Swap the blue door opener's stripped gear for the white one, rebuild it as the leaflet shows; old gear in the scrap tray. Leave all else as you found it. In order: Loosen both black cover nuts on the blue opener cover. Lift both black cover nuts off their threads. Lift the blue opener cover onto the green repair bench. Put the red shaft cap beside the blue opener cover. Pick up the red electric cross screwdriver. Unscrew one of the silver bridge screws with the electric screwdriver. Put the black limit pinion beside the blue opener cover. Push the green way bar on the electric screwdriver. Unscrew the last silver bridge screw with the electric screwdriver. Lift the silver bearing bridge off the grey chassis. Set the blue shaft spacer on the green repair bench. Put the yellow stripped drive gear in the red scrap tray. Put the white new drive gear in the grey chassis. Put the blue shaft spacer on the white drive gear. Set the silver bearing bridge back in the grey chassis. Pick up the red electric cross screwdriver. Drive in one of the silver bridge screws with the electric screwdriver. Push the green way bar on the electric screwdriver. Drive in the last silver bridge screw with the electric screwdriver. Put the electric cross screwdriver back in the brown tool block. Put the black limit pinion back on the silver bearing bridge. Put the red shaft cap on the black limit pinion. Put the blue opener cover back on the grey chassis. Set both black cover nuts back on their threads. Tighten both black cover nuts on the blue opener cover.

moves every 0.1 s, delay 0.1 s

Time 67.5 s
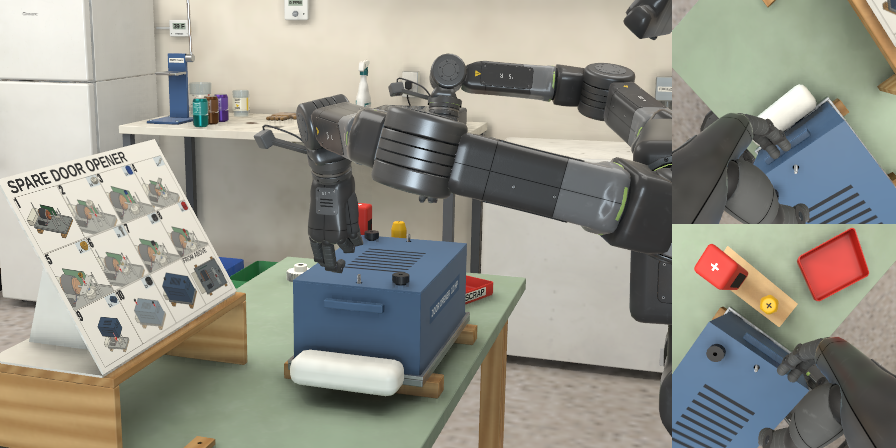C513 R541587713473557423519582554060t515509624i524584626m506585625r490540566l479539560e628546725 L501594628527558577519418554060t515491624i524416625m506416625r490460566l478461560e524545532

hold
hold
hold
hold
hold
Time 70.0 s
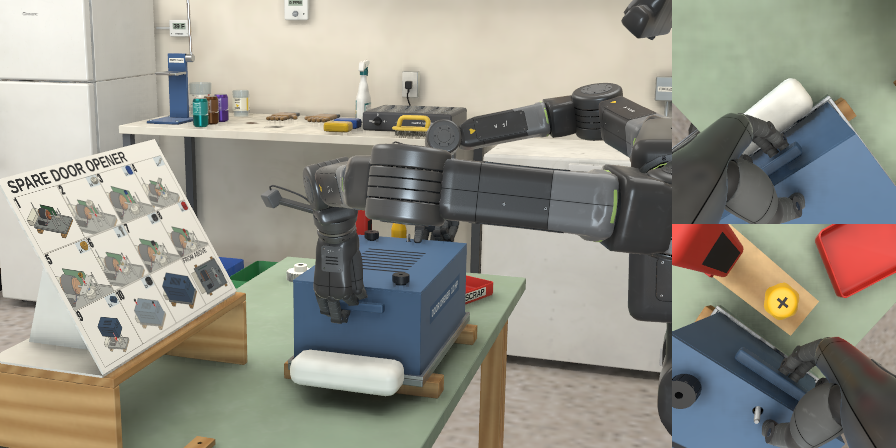C513 R539617708473557423519582554043t515519624i524577625m506577625r490540564l479539557e626555726 L502618633527557578519418554042t515480624i524422625m506423625r490460562l479460556e522556537

R501498499t503528492i499484497m499484496r500500497l501501498 L500498498r500500497l500500498
R501493499l501500498 L501493499i498516497l500500498
R501487499r500500497l500500498 L501487499
R500480498r500500497l500500498 L501480498r500499497l500499498
R501475498 L501476498
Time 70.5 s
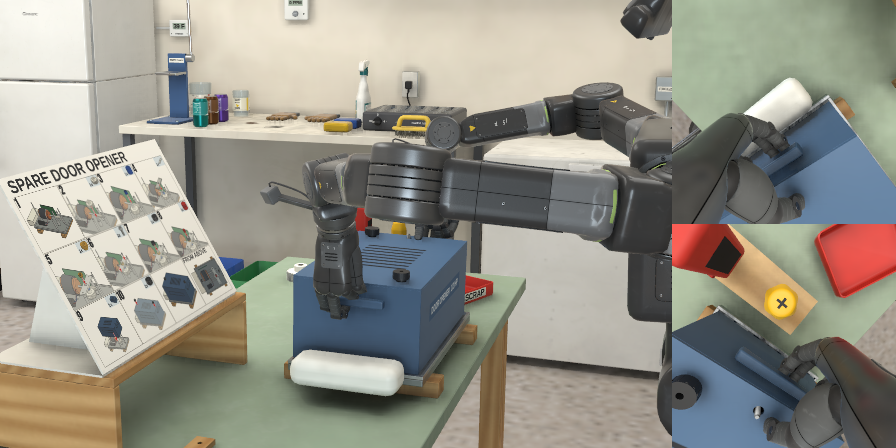C513 R539614708473557422519582554042t514520624i524577625m506577625r490540560l479540554e627554726 L502614633527557578519418554042t515480624i524423625m507423625r490460559l479460553e522554536

R501468498r500501498l500501498e500494499 L501468498e503483502
R501460499e500486497 L500460499e503478502
R500452499e499481496 L501452499t503473493r500499499l500499499
R500445499i498484497m500484495r500501498l500501498 L501445499
R501442498 L501443498
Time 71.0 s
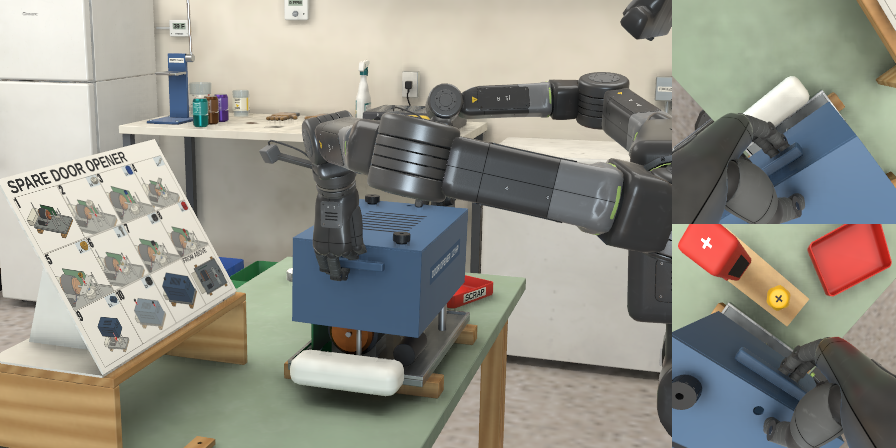C513 R539595708473557422519582554042t514520624i524577625m506577625r490541557l478541552e627547725 L502595633527557578519418554042t515480624i524423625m507423625r490458556l478459551e524545536

R500441496 L501442496r499499499
R498447489t504527493m499484495r499502499 L499447489
R494454478 L495454478e508480490
R491469462 L490470463e507488477
R487482450 L487483450e506496466
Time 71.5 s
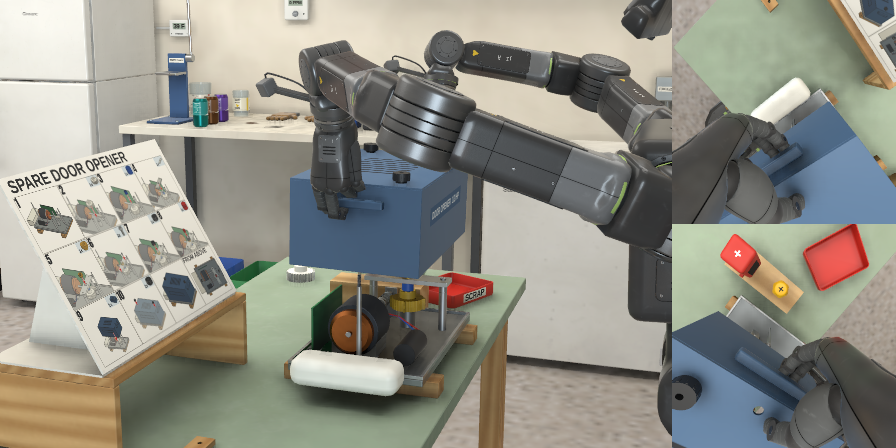C513 R537572701473557422518582554042t514520624i523576625m506577625r490543556l478542551e624539722 L500572626527557578519418554042t515480624i524423625m507423625r490458556l478459551e527536532

R485493443 L486494443e505504462
R485496443 L485496443e507505462
R486498444 L485498445e508507464
R486498445 L486499446e509507466
R486498445 L486498445e511506467
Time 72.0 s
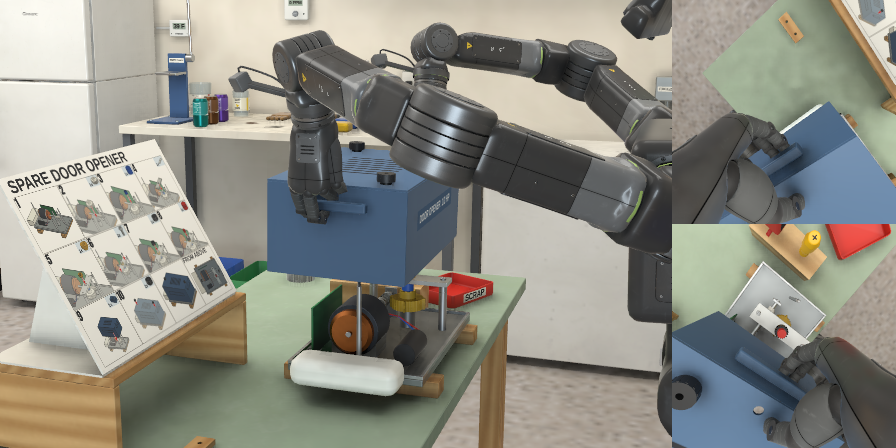C513 R530571674473557422519582554042t514520624i523576625m506577625r490543556l478542551e615534717 L493571599527557578519418554042t515480624i524423625m507423625r490458556l478458551e531539513

R486498445e472485481 L486499445
R486499444e470485478 L486499444t504473493i499516497m499515496r500499500
R486498445502500499500e470485476 L486498445
R486498446e469487474 L486498446
R486498446e469488471 L486498446
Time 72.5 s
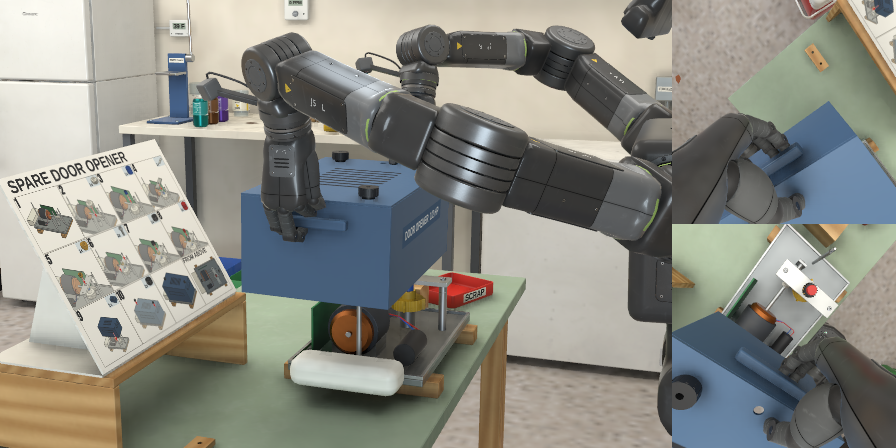C513 R524571650473557423519582554042t514520624i523577625m506577625r490543556l478542551e604528710 L487571575527557578518418554042t515480624i524423625m506423625r490457556l478458551e536542501

R486502446e469490469 L486501446
R486505446501500500500e469492468 L486504446
R487511449e470495468 L486511448
R487518450e470499467 L487518450
R489527455e471505469 L488527455
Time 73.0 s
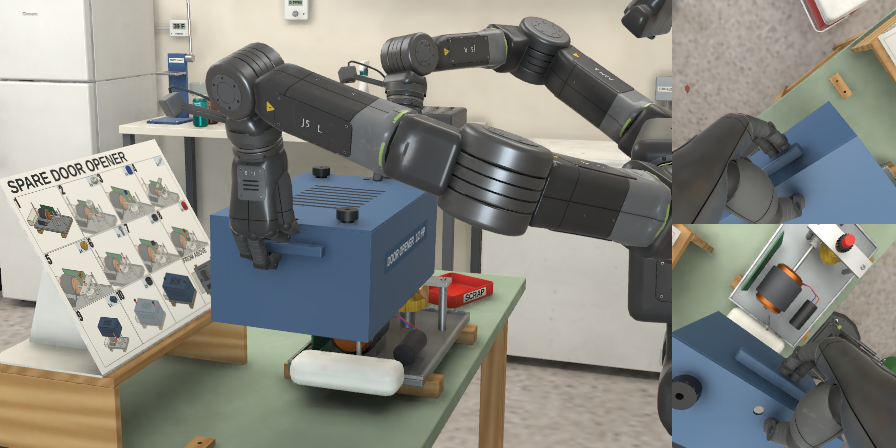C513 R516576621473557422519582554042t514520624i523577625m506577625r490543556l478542551e586525692 L479575546527556578519417553042t515480624i524423625m506423625r490457556l478458551e541547491

R489532459e472508470 L489532459
R491538464e474511472 L490538463
R492540466e475513472 L491540466
R493543468e476516472 L492543468
R493544471e476519471 L493544470
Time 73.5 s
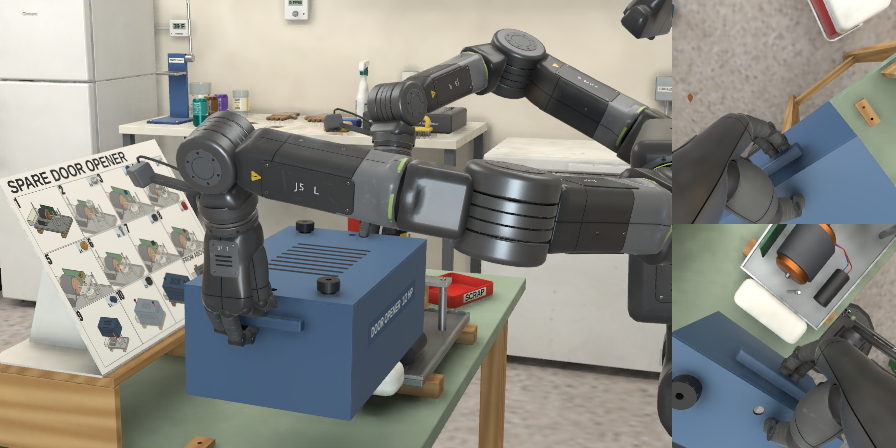C513 R510594602473557422518582554042t514520624i523577625m506577625r490543556l478542551e574531680 L473594527527556578519417553042t515480624i524423625m506423625r490457556l478458551e543554487

R495548478e480521476 L495548478
R498550486e483523482 L497550486
R500548495e486524488 L500548494
R501542499e489520490 L501542499
R502534501e492515491 L502533501
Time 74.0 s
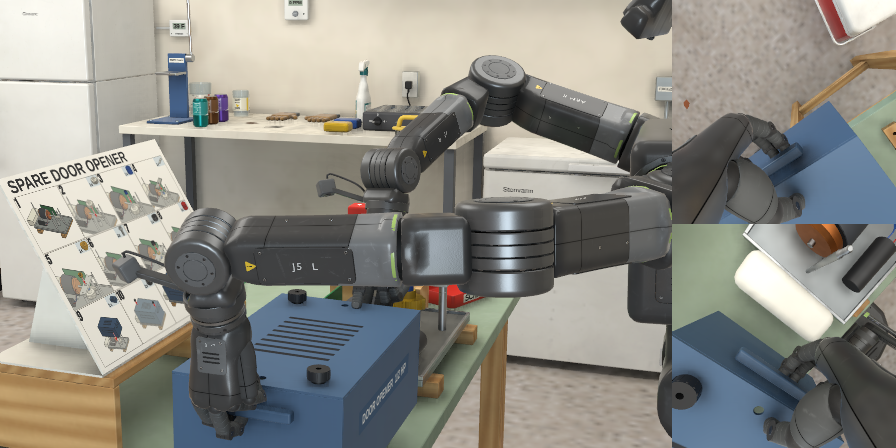C513 R508616595473557422518582554042t514520624i523576625m506577625r490543556l478542551e567540673 L472616520527556578519417553042t515480624i524423625m506423625r490457556l478458551e543561486

R502525501 L501525501
R502513501 L501513500
hold
R502499501
hold
L502497500498500501500t505473492
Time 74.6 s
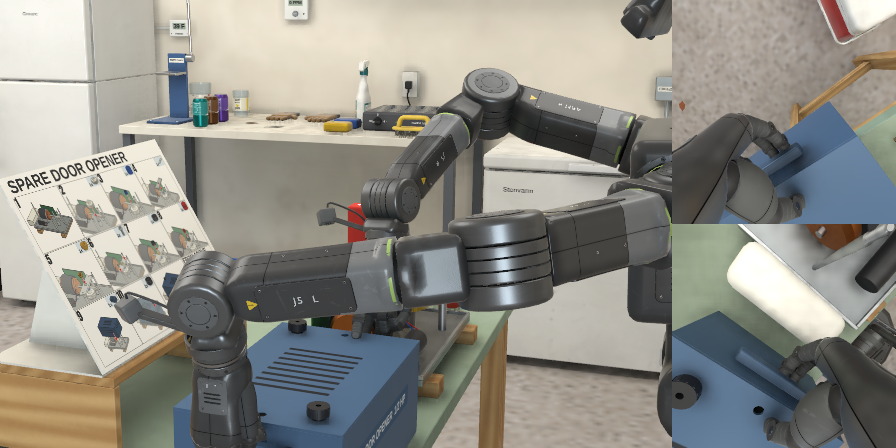C513 R508625595473557422518582554042t514520624i523576625m506577625r490543556l478542551e565545672 L471625520527556578519417553042t515480624i524423625m506423625r490457556l478458551e542564487

hold
hold
hold
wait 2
R502498503 L501497501
hold
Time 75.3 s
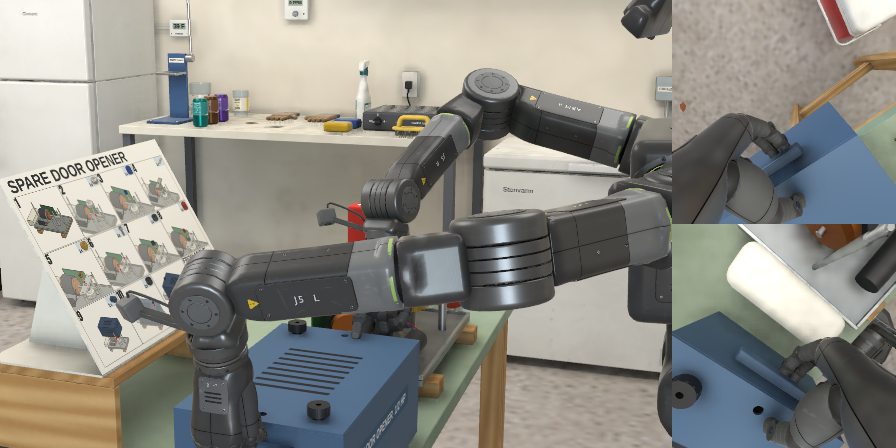C513 R508625595473557422518582554042t515520624i523576625m506576625r490543556l478542551e565546672 L472625520527557578519418554042t516480624i524423625m506424625r490457556l478458551e542564486

hold
L501497500498499501500
hold
hold
R503503502 L501502500
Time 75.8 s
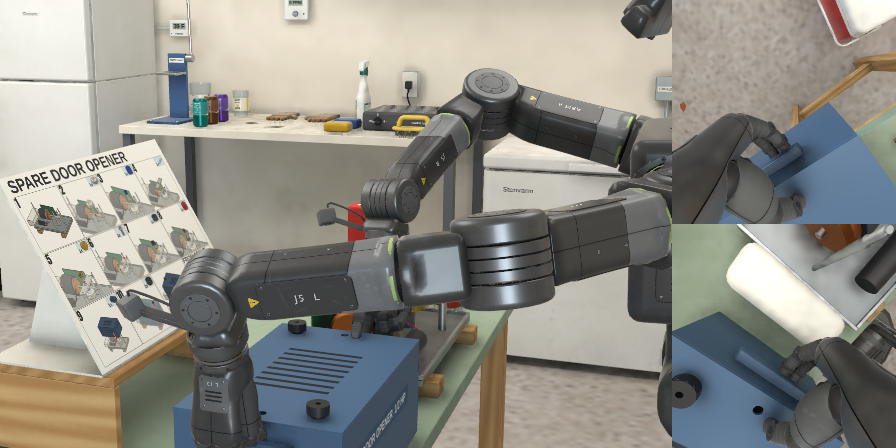C513 R508625595473557422518582554042t515520624i523576625m506576625r490543556l478542551e565546672 L471625520526557578519418554042t516480624i524423625m506424625r490457556l478458551e542564486

R503506502 L501505500
R502506502503500499500 L501505500
hold
hold
hold
